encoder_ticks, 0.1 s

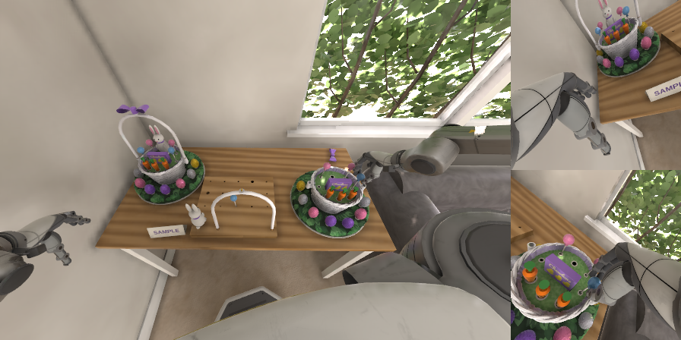R joints 84 116 -121 114 -111 17 -140, 408 -534 204, 1 7 -100, 98 -17 0, 26, tips 15 29 135, 25 70 136, 7 72 135, -10 45 66. L joints -11 58 0 134 38 -72 35, 465 441 185, 0 0 -100, -100 0 0, 104, tips 9 10 133, 25 -112 135, 6 -113 135, -11 -113 131. Torso joints 783. Base. Head -17 49. Camera 128 -24 719, 63 -19 -75, -29 -96 0
3007,3373,666,3346,788,2244,460,26,15,29,135,25,70,136,7,72,135,-10,45,66,1919,2708,2046,3575,2479,1228,2449,104,9,10,133,25,-112,135,6,-113,135,-11,-113,131,783,0,0,2048,1853,2603

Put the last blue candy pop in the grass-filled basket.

3002,3394,689,3353,840,2260,404,32,14,25,135,25,75,136,7,77,135,-10,44,67,1919,2708,2046,3576,2479,1229,2449,104,9,10,133,25,-112,135,6,-113,135,-11,-113,131,783,0,0,2048,1855,2603
